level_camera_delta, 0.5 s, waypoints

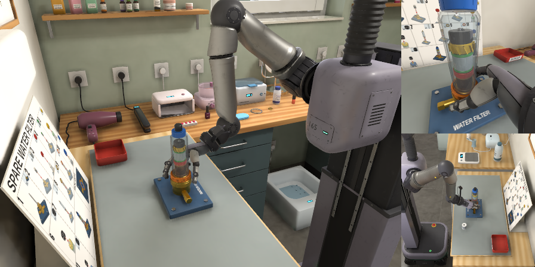R -60 460 651, -24 66 -71, -94 1 33, 72, tips 13 -3 105, 20 81 106, 6 81 105, -8 34 55. Base. Camera 533, 0 45 89, 100 1 0

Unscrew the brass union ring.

R504502501502626500501t500500500i500500500m500501500r500500500 B500500500
